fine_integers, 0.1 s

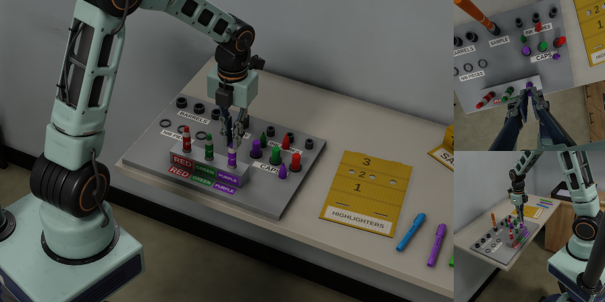R 458 15 144, 1 0 -100, 32 -95 0, 10. Base. Camera -453 -878 1270, 52 52 -67, 71 -70 0
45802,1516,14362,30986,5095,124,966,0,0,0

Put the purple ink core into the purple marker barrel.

45817,1496,14372,30983,5092,127,2485,-3,9,0
